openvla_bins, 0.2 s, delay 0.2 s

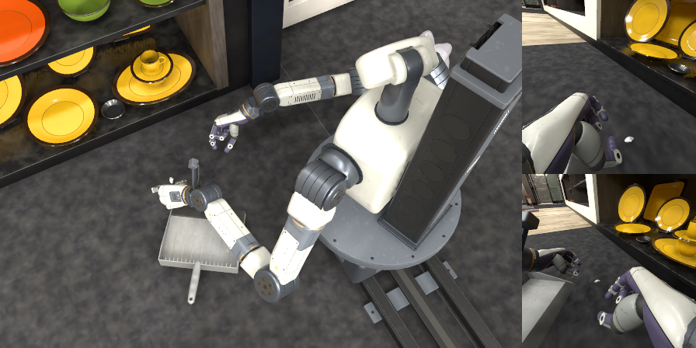R -130 -87 1876, -23 89 40, -96 -27 4, 13, tips 15 27 125, 15 66 125, 6 44 75, -10 40 66, -22 39 60. L -291 35 1865, -15 -20 97, 98 -19 11, 17, tips 17 -24 106, 17 -69 108, 7 -43 74, -10 -40 66, -22 -39 60. Base. Camera 1731, 1 -48 -88

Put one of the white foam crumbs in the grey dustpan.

128 128 128 128 128 128 33 128 128 128 128 128 128 128 128 128 128 128 128 128 128 128 124 124 151 117 130 127 45 128 128 128 128 128 128 128 128 128 128 128 128 128 128 128 128 128 128
